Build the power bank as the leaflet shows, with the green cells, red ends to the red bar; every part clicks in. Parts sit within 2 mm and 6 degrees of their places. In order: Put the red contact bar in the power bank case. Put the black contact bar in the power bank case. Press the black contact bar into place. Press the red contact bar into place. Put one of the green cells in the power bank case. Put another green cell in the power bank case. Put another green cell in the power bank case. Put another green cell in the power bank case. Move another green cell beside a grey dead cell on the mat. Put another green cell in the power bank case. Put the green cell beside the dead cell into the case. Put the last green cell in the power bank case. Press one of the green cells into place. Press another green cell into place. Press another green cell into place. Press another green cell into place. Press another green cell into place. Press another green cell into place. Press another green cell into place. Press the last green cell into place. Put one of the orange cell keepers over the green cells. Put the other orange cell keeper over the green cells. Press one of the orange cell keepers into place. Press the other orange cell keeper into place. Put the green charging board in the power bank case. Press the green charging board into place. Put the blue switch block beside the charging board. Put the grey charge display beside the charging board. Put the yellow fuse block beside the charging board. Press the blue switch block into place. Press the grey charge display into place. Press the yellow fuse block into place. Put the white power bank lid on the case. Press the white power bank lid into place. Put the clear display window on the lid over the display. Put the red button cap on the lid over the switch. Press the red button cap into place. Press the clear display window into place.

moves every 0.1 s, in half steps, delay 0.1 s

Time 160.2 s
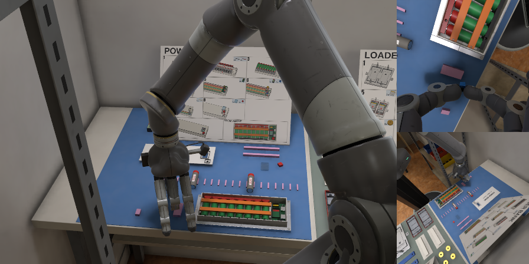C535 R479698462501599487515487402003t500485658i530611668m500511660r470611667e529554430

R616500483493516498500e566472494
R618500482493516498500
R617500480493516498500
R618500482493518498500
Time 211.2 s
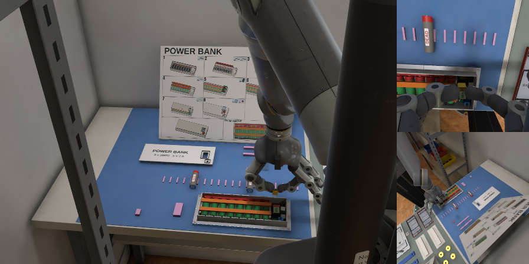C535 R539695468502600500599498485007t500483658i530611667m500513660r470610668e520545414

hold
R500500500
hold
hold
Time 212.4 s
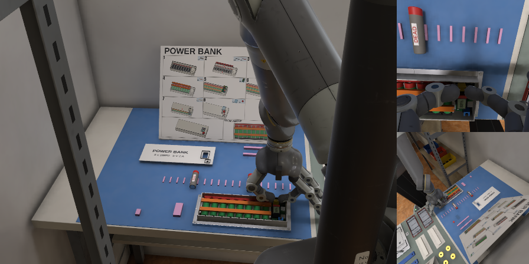C535 R540703466501600498599499484007t500483658i530611667m500513660r470610668e521550420

hold
hold
R500500500498500501500m500498499
Rt500501500m500499500
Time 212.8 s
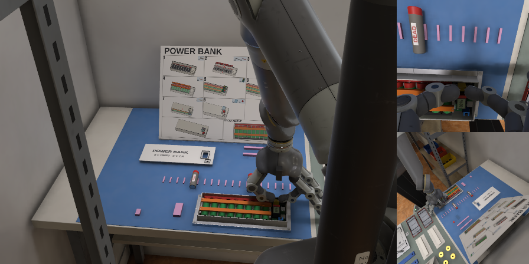C535 R540703466500600497599499484007t500483658i530611667m500513660r470610668e521550420

Rt500499500m500501500
R500496500t500497500m500502500
R500486500m500503500
R497476497501500502500t500499500i500505496m500503500r500506496
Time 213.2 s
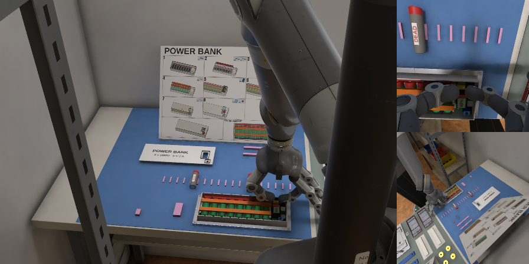C535 R540702466500600497599500484010t500481658i530611667m500514660r470610668e522549419

R482468481502500506500i500509493r500510493
R463466466505500512500i500511492r500511492
R451470455506500516500i500509493r500509493
R449478452504500517500
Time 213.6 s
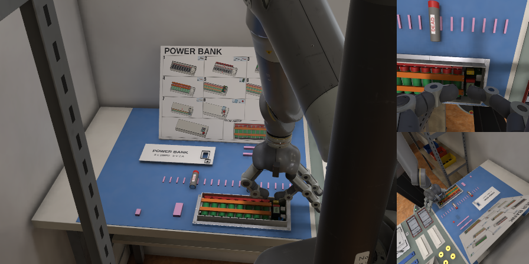C535 R533695460492600501598508484012t500481657i530622659m500516660r470621660e526541411

R459486461502500514500i500502498r500503497
R474492475502500509500r500502498
R487496488501500504500i500501499
hold
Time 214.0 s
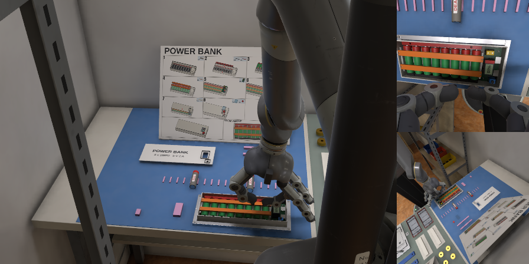C535 R526693454485599503598515485012t500481658i530624657m500516660r470624657e531536408

hold
hold
R500502500t500492500m500509500
Rt500484501m500517500
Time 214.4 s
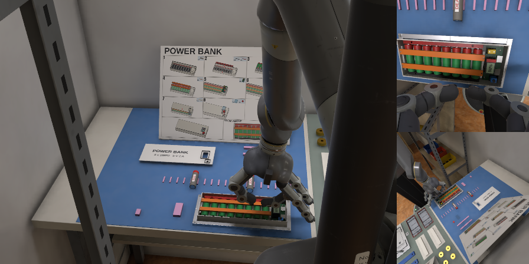C535 R526693453485599503598515485014t500480658i530624657m500518660r470624657e531536408

R501504502t500480506m500524510
R501506502t500477516m500526518
R500506500t500472517m500522514
R500504500t500476512m500520508
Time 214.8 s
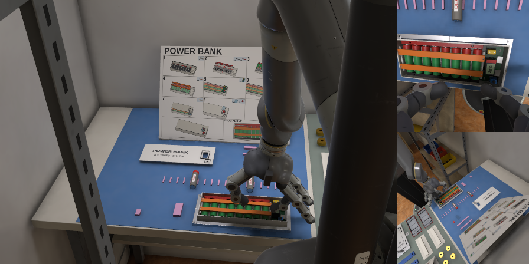C535 R526694454485599503598515485070t500455671i530624657m500548676r470624657e531537409

R500504500
R500504500
R500504500
R500504500t500500499
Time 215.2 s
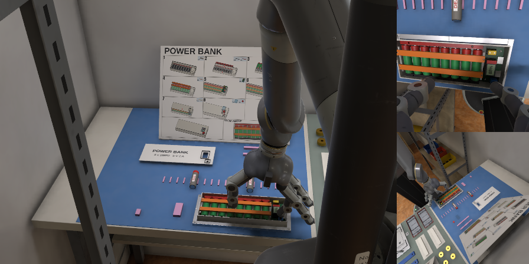C535 R526695454485599503598515485098t500438676i530624657m500559678r470624657e531538410

R500508500
R500512500
R500516500
R500520500
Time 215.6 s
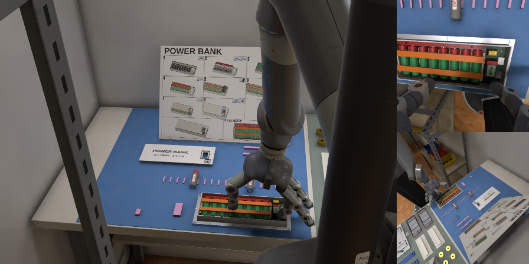C535 R526697454486599503598515484097t500439676i530624657m500559677r470624657e530539411

R497526500
R497530500500498506500
R494532500m500504504
R493530501
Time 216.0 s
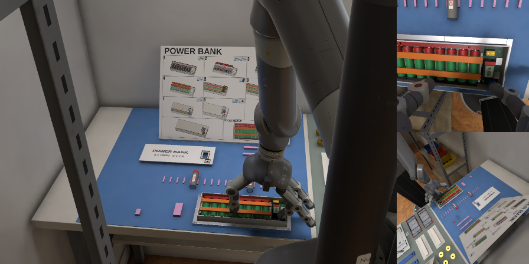C535 R527698454489599503598511484094t500439676i530624657m500556674r470624657e527540412

Rm500507506
hold
R494528502m500508507
Rm500510506
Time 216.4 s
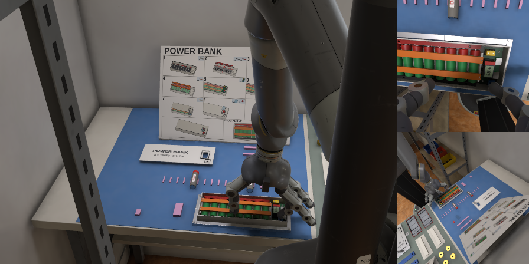C535 R528698453491600502599509486091t500438676i530624657m500553676r470624657e526540411

Rm500512506
Rm500516506
R484510503m500518505
R484476503m500519505
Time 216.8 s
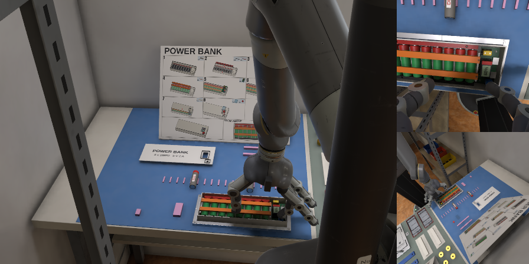C535 R527697453491600502599510486093t500438676i530624657m500555680r470624657e526540409

R494466502m500516501
R502474506m500501498
R497492524m500493497
R488502557m500491497
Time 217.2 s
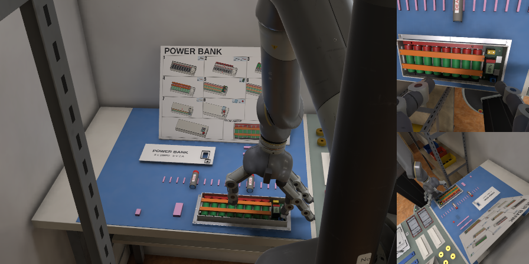C535 R526693456485599502598515485103t500439676i530624657m500565680r470624657e530537408

R490508553
R499514517
R502516493
R502516493
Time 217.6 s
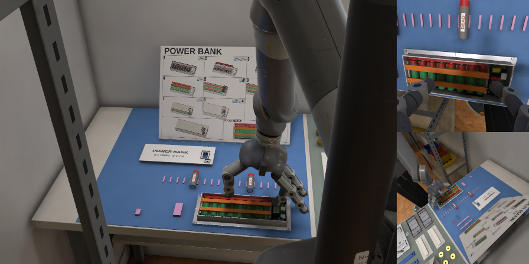C535 R524695462484599502598516485098t500439676i530624657m500560678r470624657e529541413

R502518499
R500520500
R497524500
R497530500m500502502
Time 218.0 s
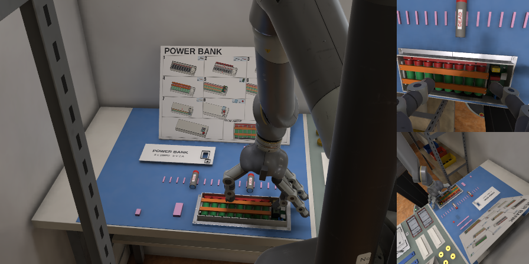C535 R525697461486599502598514485096t500439676i530624657m500558676r470624657e527542414

R497532500m500503503
R494532500
R494532500m500506505
hold
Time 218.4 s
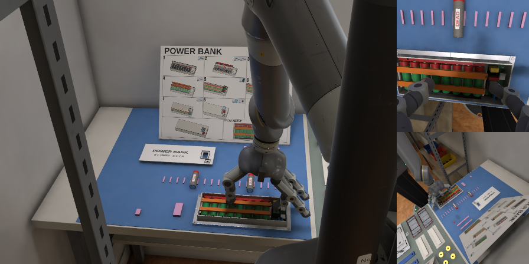C535 R525698461490599502598510484095t500438676i530624657m500556675r470624657e524543413

Rm500507506
Rm500509506
Rm500510506
Rm500511505
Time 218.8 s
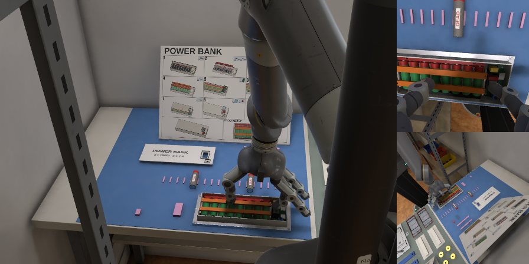C535 R525698461491600502598509485094t500438676i530624657m500556677r470624657e523543413

R496528501m500512505
R497496503
R497468503m500513503
R503468503
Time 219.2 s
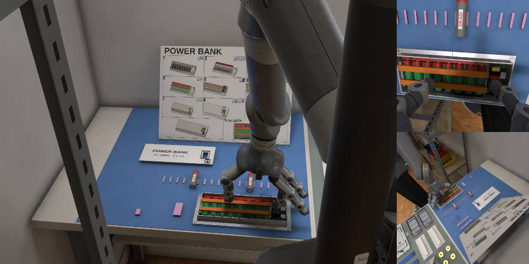C535 R524695462488599502598512485104t500438676i530624657m500566682r470624657e526541411

R505482509m500497497
R504500536m500493497
R506508557m500493497
R506514535
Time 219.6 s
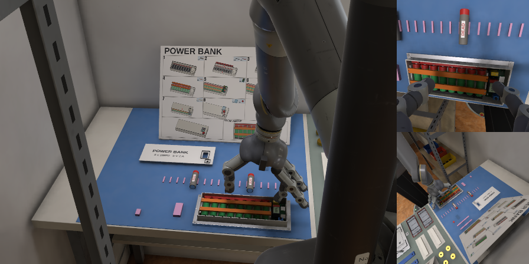C535 R525693469484599502598516485099t500439676i530624657m500561679r470624657e528542414

R503518500
R498518491
R500518497
R500518500
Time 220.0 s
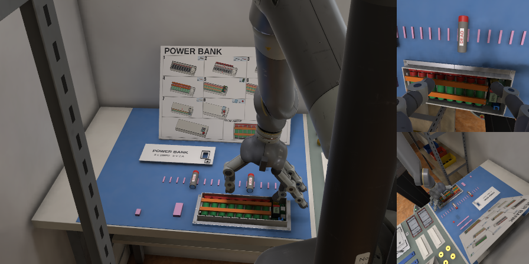C535 R525697469484599502598516485097t500439676i530624657m500559678r470624657e528544417

R500520500
R497526500
R497532500m500502502
R496532501m500503503
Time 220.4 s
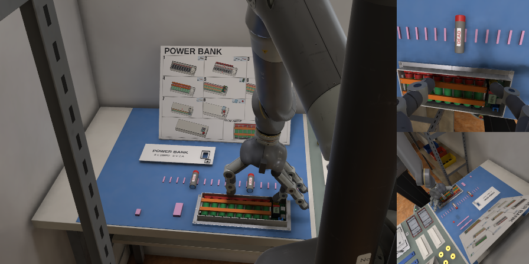C535 R526698469488599502598513484096t500438676i530624657m500557675r470624657e525545417

R496532501m500504505
Rm500505505
Rm500506506
hold
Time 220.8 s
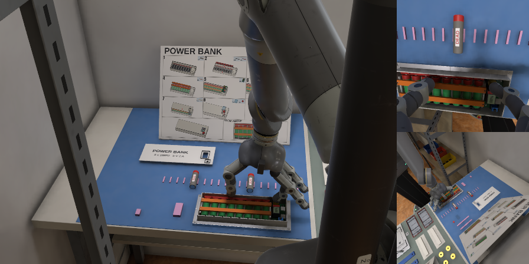C535 R526698469490599502598510484095t500438676i530624657m500556675r470624657e523546416

Rm500507506
Rm500508505
R496528501t500505500m500497504
R496500501t500513500m500488497
